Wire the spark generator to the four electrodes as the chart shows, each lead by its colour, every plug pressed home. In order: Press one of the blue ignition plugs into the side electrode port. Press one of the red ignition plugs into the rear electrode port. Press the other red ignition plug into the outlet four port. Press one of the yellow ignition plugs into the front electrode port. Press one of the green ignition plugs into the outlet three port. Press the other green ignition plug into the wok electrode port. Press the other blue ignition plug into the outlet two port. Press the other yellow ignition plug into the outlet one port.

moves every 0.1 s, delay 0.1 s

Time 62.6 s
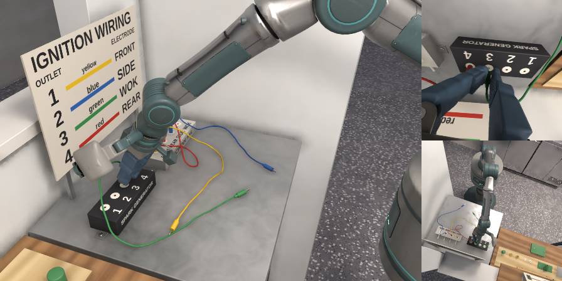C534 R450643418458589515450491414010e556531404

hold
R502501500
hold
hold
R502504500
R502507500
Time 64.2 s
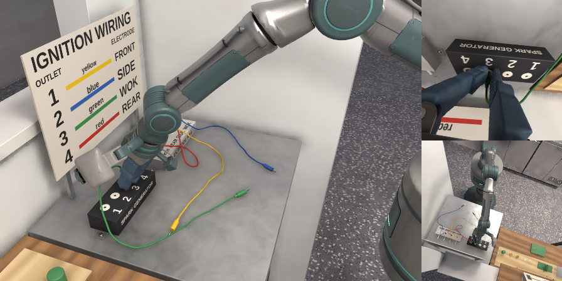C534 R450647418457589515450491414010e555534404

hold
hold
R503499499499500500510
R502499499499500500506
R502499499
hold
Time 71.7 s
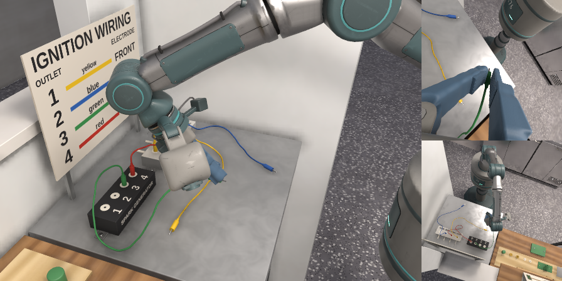C534 R505618394558582503531481407010e557530396

R479488556497514518500
R484494559499513518500
R486497559500513518500
R488500560501514518500
R489502561502514518500
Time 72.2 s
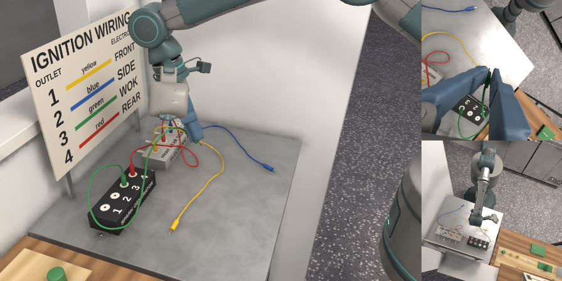C534 R494613421530595487513483402010e564521413

R491504562503514518500
R492506562504514517500
R493507562505515517500
R493508563506515517500
R494510562507515517500
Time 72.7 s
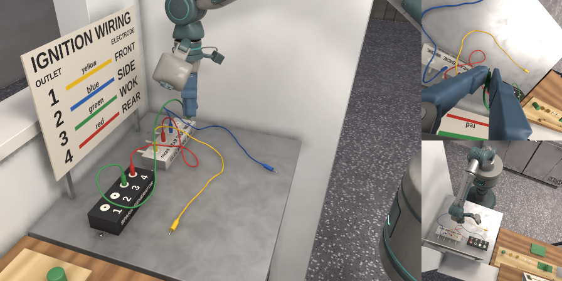C534 R488615449501599487494487401010e572516427

R494511562508515517500
R493514561508516517500
R492516559509515516500
R493519550509513513500
R493519538507510510500
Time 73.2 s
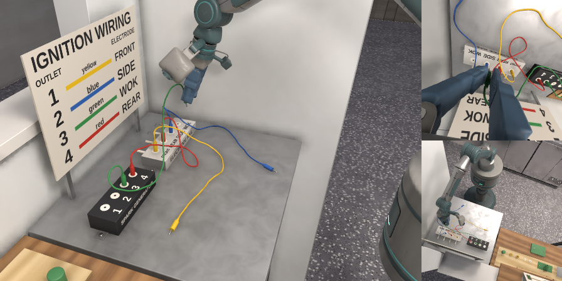C534 R484622483469595504468493406010e577517438

R494516522504506506500
R496511510
R498505502
R500501500501500500500
hold
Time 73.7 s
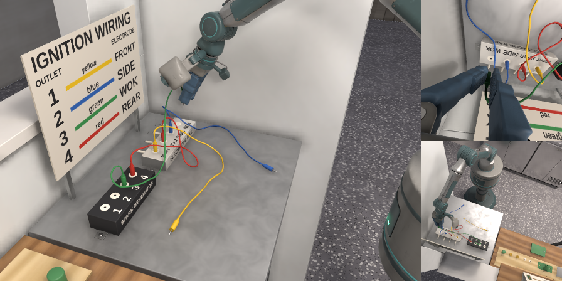C534 R481629495461591513459496409010e576521443

hold
hold
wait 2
R500499498
hold
hold
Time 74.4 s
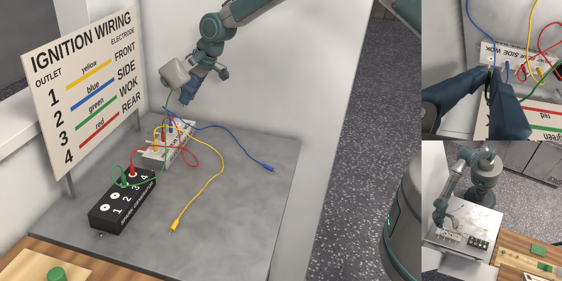C534 R481630495461591514459496409010e576522443

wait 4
R500505503
R499512507
R498521512
R498523513
R499523508
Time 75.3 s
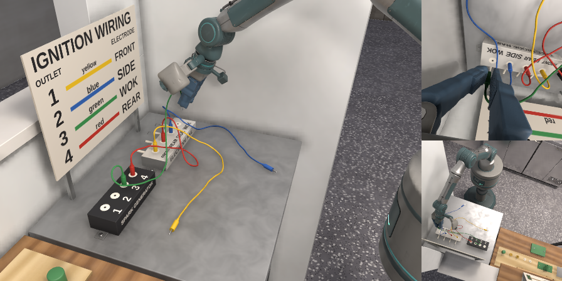C534 R480634497462591513459496409010e574526445

R501518503
R501512500
R501507499
hold
hold
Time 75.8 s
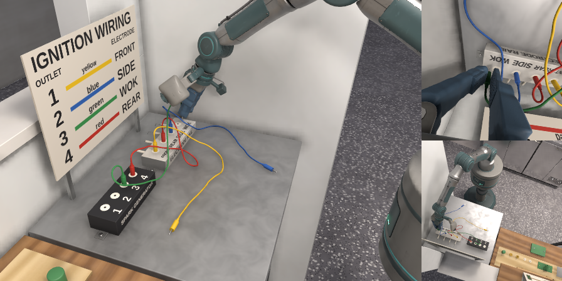C534 R480643500461591514459496409010e571532447

hold
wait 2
R498500496500500501500
R495502492
R493501490500501502500
R493500491
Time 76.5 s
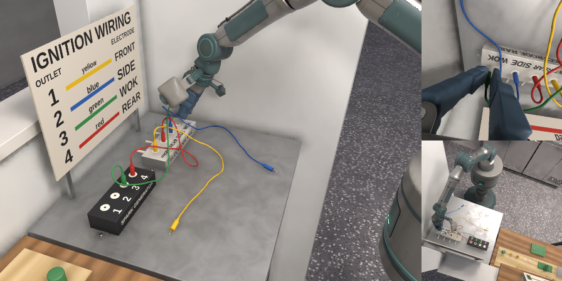C534 R478644499461591514459496409010e571532447

R496499494
hold
R501499499
R501500499
R501501499
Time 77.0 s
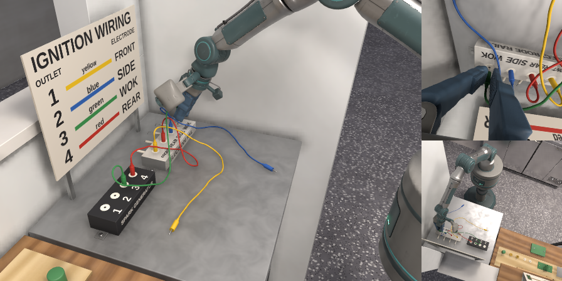C534 R476645496460590514459495409010e570532446

R501503499
R501504499
R501503499
R501502499
hold
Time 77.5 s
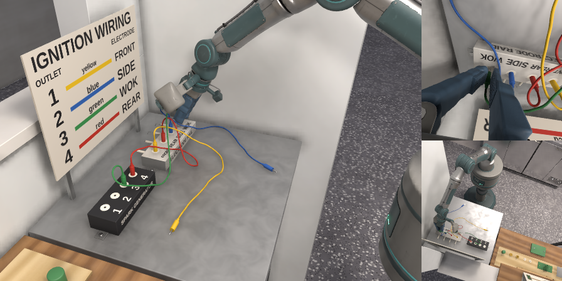C534 R476646496459590514458496409010e569533446

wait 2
R502503499500500499500
R502506499499500498500
R503509499498500497500
R502510499498500496500
R503512498
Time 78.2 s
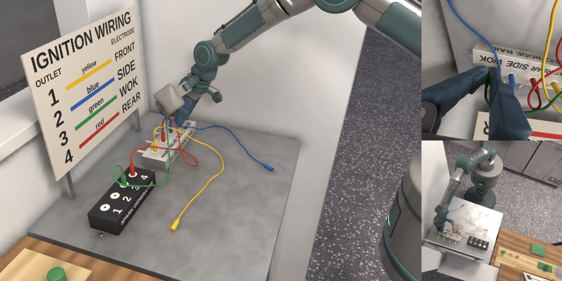C534 R476648496461591513458495409010e569535446

R503514498
R503513498
R503509498
R502504498
R502499499
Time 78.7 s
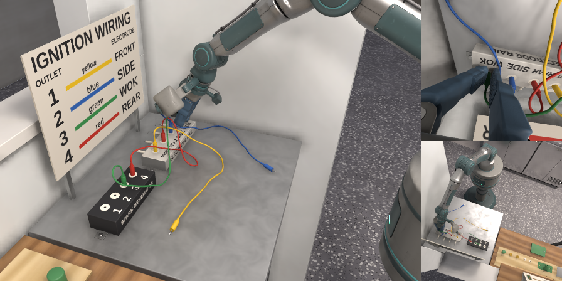C534 R476649496462591513458496409010e568536447

R502498499
hold
hold
hold
R502498499500500500510
R501498498500500500506
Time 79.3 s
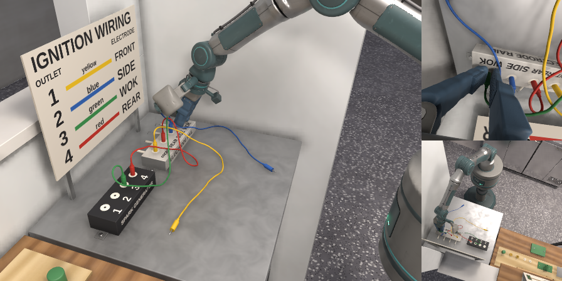C534 R477649496463592512458496409010e568536447

hold
hold
hold
hold
hold
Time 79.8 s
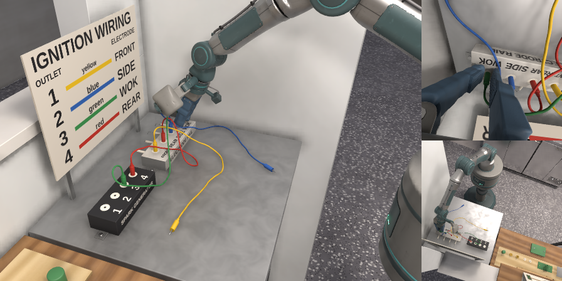C534 R477649496463592512458496409016e568536446

hold
hold
R507488497
R513477494499500499500
R522463489497499495500
R528458484493499490500
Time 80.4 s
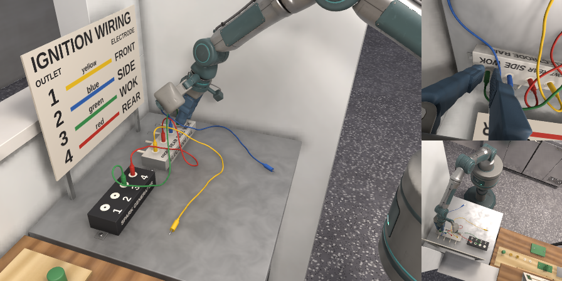C534 R479645495464592512458495409016e570532445

R533456481489499485500
R536458478486499481500
R539461476484499479500
R542465473484499478505
R546472470484500477500
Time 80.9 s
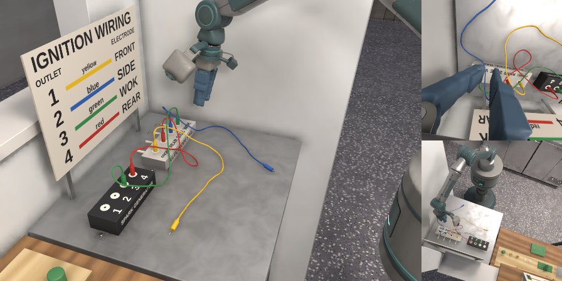C534 R495625485487599494458489410016e576521443

R548480467484500477509
R549492465483501477500
R549504464483501477503
R545517465484502477500
R541526467484502477500
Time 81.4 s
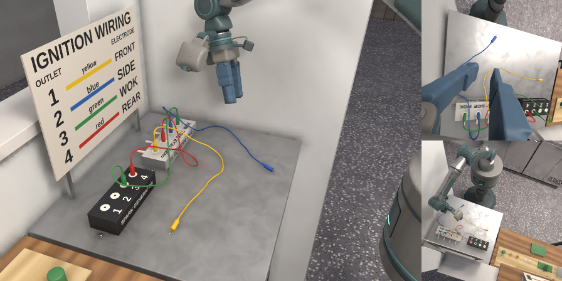C534 R518618469523592468452482414028e577521443

R536535471484502477500
R531540475485503477500
R526544478485503477500
R522545480486504478500
R517541485488503480500
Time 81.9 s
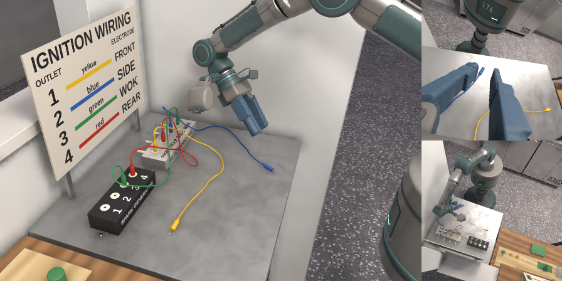C534 R535635456553565445441481421028e568540449

R513533489491503484500
R509522492494502490500
R506513495497501495500
R503505498
hold
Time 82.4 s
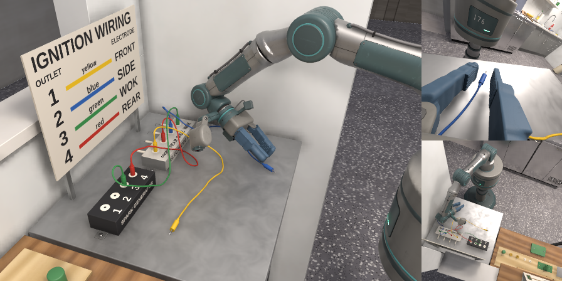C534 R540650451563543435434485426028e562564453

hold
hold
R501499499
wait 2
R503503499500501500494
R505506498499502500491
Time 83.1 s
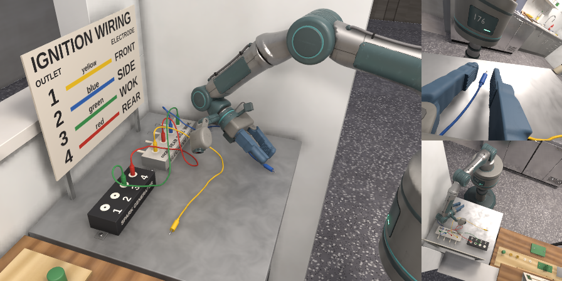C534 R541652451563542435434486426028e562564453

R507508498499502500500
R506507497
R504506497
R503505497
R502505498
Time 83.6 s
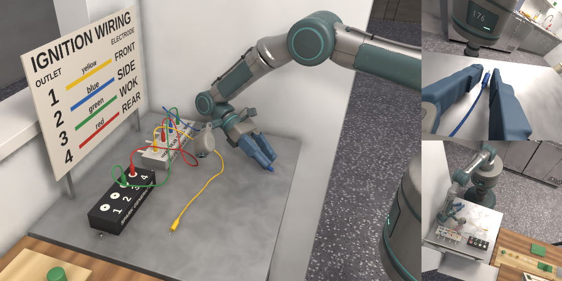C534 R543656450562541433433485428019e562566454

R502504498
R502503498
R502503498500500501482
hold
R501503497
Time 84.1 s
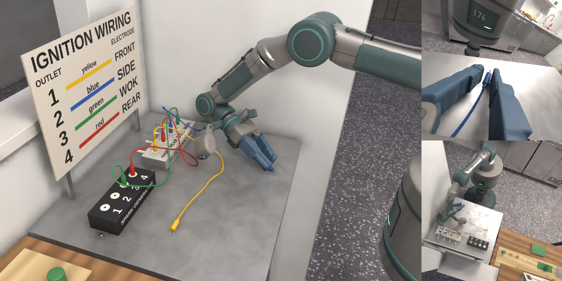C534 R543656450562542434433485427012e562566454

hold
hold
hold
R496491495502500503500
R490480492504499507500
R477469486508498513500
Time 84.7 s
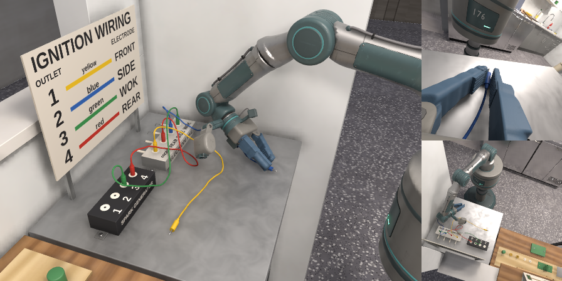C534 R542655449561544434433484427010e562565454

R467467482511497517500
R458469478513496520500
R454474477514496521500
R452477476514497521500
R451479476514498521500
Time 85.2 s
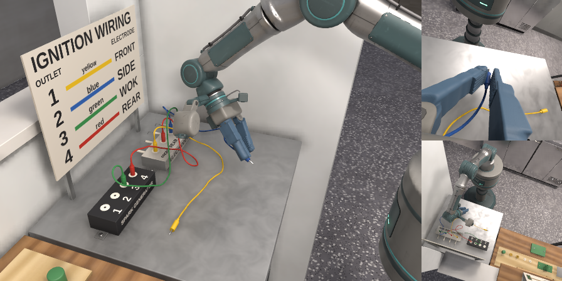C534 R523641439547573450443481420010e563540440

R450480476513498521500
R449482477514498520500
R449483476514498520500
R448484476514498521500
R448485476515499521500
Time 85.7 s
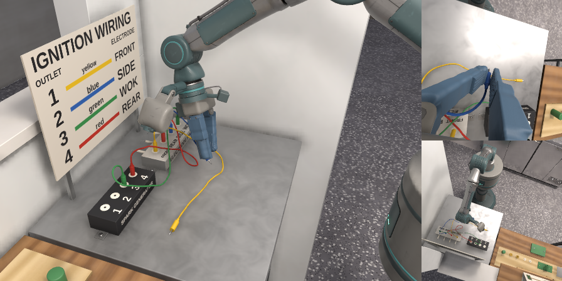C534 R497632427519594471453483413010e564525424

R448486477515500521500
R447487477515500521500
R446487477514499521500
R446490477515500521500
R447493478515501521500
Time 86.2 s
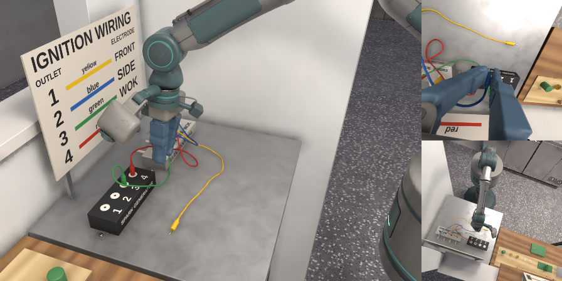C534 R470626415486599496459490409010e565519409

R453497481513501519500
R461500486510500516500
R475504493506500511500
R487506498503501506500
R496504501
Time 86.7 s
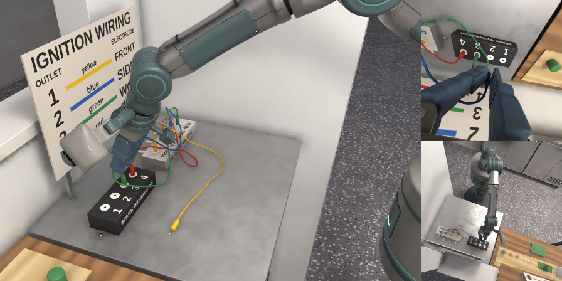C534 R451626407461591513460496409010e561523399

hold
hold
R502499501
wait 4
R503498502
hold
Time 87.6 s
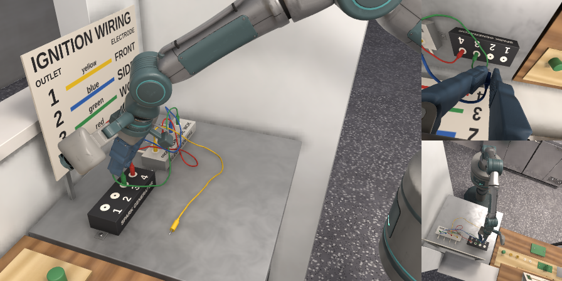C534 R450627407461591513459496409010e560524398

hold
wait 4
R499505497
R497513493
R495522489501499500500
R494524488
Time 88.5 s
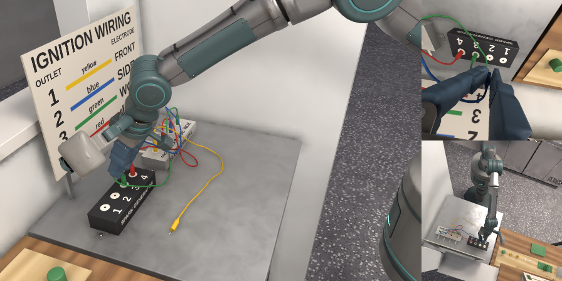C534 R450628407461591513459496409010e559526398

R497524492
R499519497
R501512500
R502507501
hold
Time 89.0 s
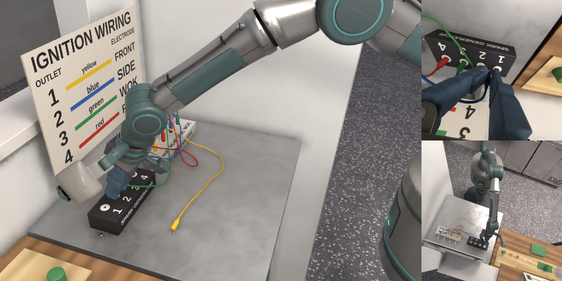C534 R447641403461591514460496409010e555533396

R502500500
hold
hold
hold
R501499506500501501500
R501501511500502501500
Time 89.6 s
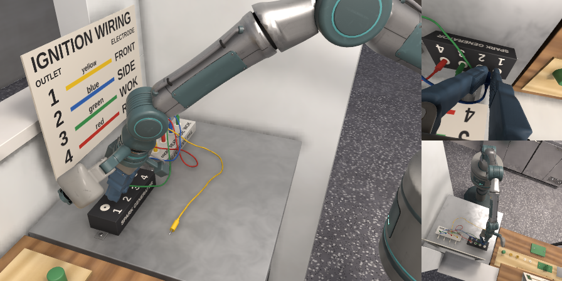C534 R447642403461591514460496408010e555534396

R501501515499502502500
R500500514
R501498509500501502500
R501499503
R502499500
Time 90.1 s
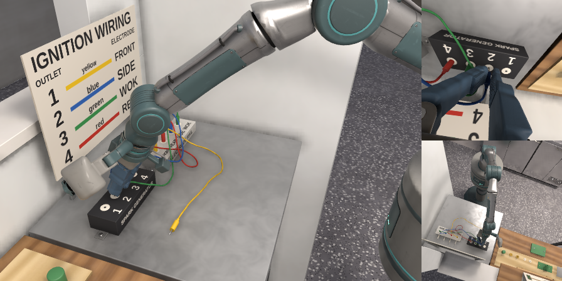C534 R447643408459590514458495410010e555534399

R502500500
R502501500
R501502500
R501503500
R502503500
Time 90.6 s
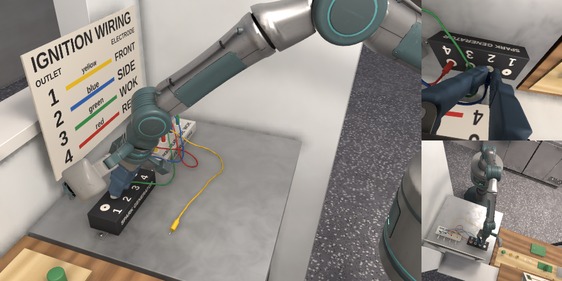C534 R447644408458590515457495410010e554534399

R502503500
hold
hold
R502504501498500496500
R503507500497499493500
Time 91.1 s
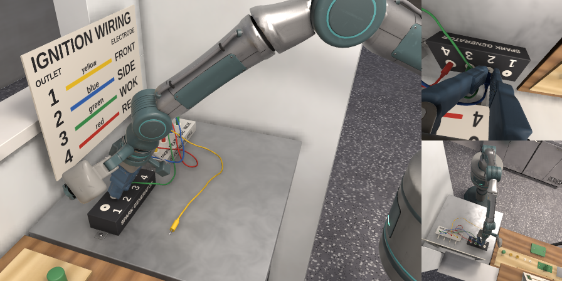C534 R447645408458590515457495410010e554535399

R504510500496499491500
R504509500496500492500
R504512500496500493500
R504514500
R504512500
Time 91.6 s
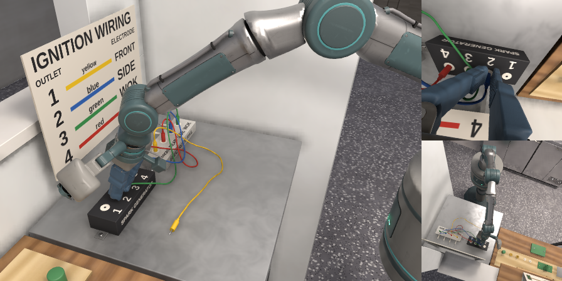C534 R447646408468594510457495410010e552541400

hold
R504505500
R503500500
R503499500499500498500
hold
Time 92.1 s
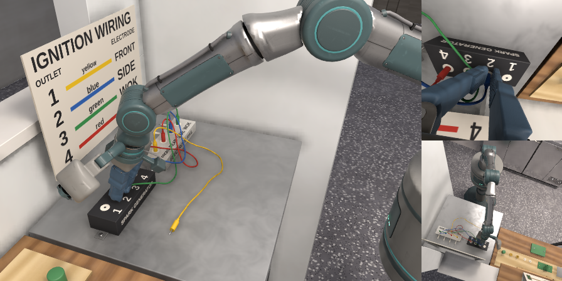C534 R447647408470595509457495410010e551541401

hold
R503499500500500500510
R502499499500500500506
hold
hold
hold
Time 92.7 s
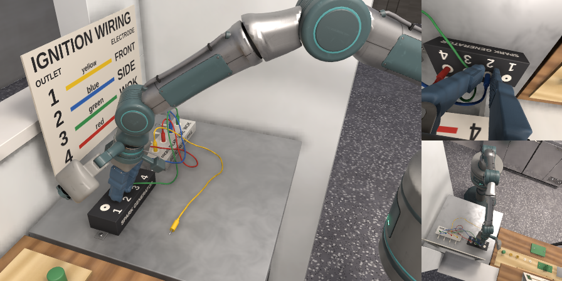C534 R447647408470595509457495410016e551541401

hold
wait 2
R508487498
R515475496499501499500
R521464493496505496500
R524463492493511492500
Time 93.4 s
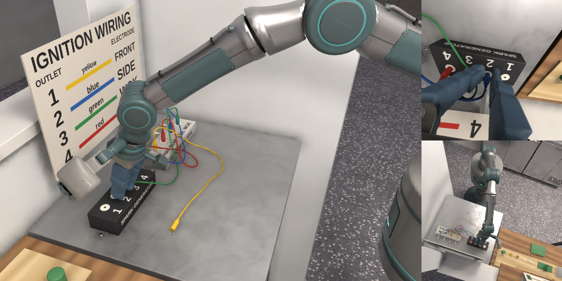C534 R450643407471595509457495410016e553536400

R523466491489516489500
R522470491486520487500
R523473491483521486500
R524474491482522487504
R525476491482522489500
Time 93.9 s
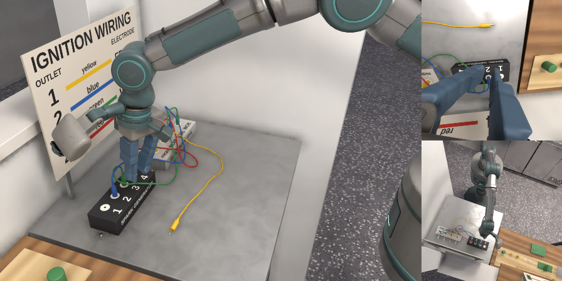C534 R460627402489599495433489427016e557530402

R526478491481522491508
R528486491481522492500
R529494493480522494504
R526507495480522495500
R521516498480522497503
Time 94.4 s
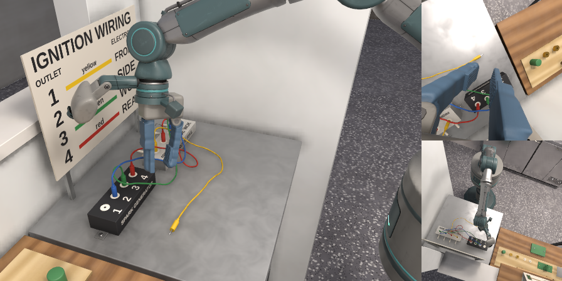C534 R473620398496594466409483462028e563522409

R515524499480522498500
R510525500480522499500
R507525501480522500500
R505525502480522502500
R503525502480523504500
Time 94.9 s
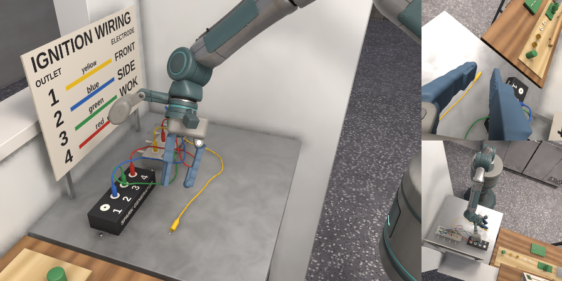C534 R479629398483580442402481502031e565521418

R502526503481523505500
R501525503482523505500
R501524504483522506500
R500521504485520507500
R499517504488517506500
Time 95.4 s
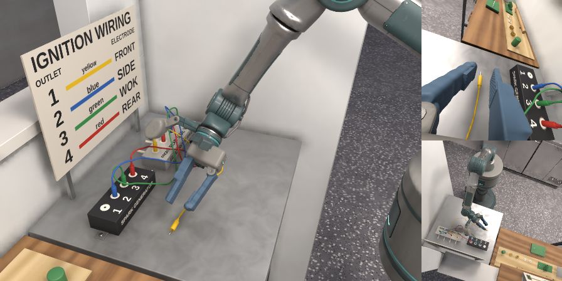C534 R480643399453557432413483546031e562530427

R500512503492511504500
R501509502495506503500
hold
hold
hold
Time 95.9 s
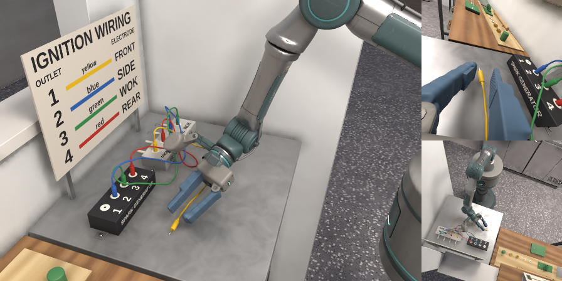C534 R480651401435542437426485566031e559538430

hold
R501499500
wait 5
R501498499
hold
R501498499
